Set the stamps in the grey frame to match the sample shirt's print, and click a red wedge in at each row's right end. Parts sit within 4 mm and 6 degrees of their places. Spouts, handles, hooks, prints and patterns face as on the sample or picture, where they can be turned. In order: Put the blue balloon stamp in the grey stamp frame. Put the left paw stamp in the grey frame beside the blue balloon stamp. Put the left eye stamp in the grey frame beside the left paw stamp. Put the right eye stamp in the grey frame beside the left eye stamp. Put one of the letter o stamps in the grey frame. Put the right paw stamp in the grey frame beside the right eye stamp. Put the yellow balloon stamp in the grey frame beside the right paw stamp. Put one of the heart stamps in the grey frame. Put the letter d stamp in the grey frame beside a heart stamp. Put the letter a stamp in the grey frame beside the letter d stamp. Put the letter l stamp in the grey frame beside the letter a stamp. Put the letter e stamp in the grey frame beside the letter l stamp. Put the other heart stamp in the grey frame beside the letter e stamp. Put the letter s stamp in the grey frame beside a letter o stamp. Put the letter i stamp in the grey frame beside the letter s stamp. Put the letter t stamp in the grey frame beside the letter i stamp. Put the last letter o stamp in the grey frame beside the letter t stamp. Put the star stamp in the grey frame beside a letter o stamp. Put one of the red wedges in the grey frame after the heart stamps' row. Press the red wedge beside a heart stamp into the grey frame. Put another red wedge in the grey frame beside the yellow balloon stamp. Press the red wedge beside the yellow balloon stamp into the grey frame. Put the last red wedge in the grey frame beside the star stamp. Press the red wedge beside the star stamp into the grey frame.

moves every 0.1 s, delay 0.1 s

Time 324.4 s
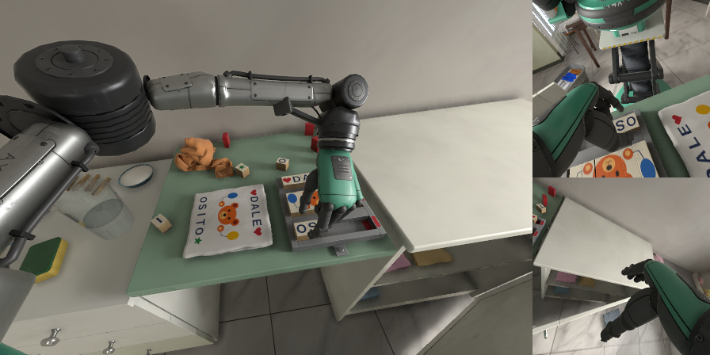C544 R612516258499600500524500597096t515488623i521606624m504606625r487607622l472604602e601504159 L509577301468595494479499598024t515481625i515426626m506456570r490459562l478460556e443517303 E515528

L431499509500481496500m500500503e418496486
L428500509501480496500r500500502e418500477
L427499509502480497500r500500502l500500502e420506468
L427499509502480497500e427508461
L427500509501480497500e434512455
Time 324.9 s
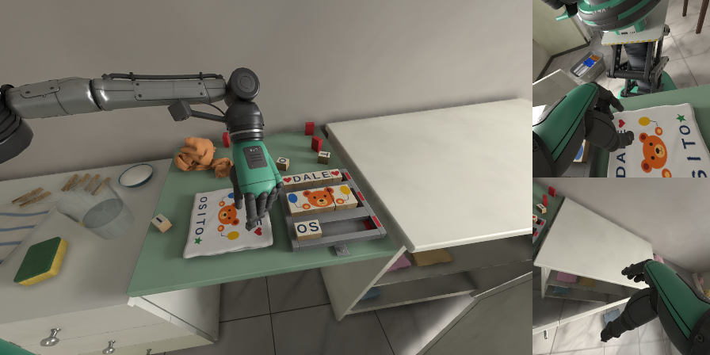C544 R612516258499600500524500597096t515488623i521606624m504606625r487607622l472604602e601504159 L476576304478597487449500586024t515481625i515426626m507457574r490459565l479461559e403518291 E515528

L427500509502480497500r500501501
L428500508502481498500
L432501507502482498500
L446505507501485499500
L461510505501489500500
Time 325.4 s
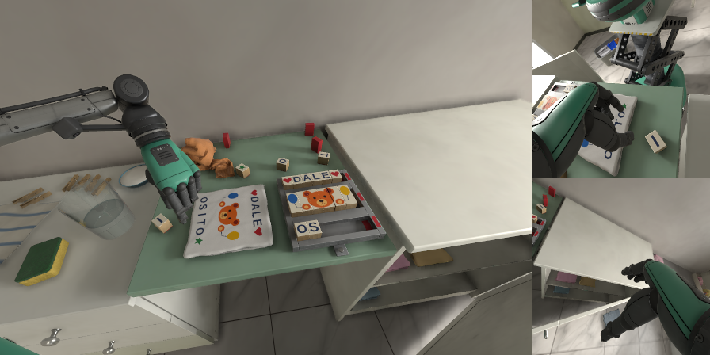C544 R613516258499600500524500597096t515488623i521606624m504606625r487607622l472604602e601504159 L442577308489598485423501564024t515481625i515426626m507457574r490460566l479461560e380528267 E515528

L479512504
L491510502
L499506501
L500502500
hold
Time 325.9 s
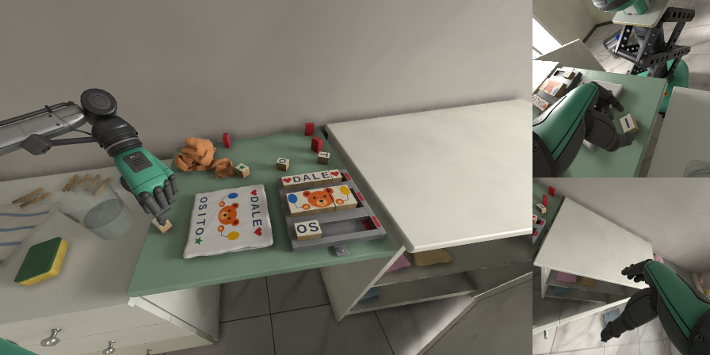C544 R612516258499600500524500597096t515488623i521606624m504606625r487607622l472604602e601504159 L434582309489598485419501559024t515481625i515426626m507457574r490460566l479461560e379529264 E515528

hold
L500506500500499500500t500494500i500506500
L500512500
L500513500t500494500i500506500
L500509500t500495500i500506500
L500505500t500495500i500506500
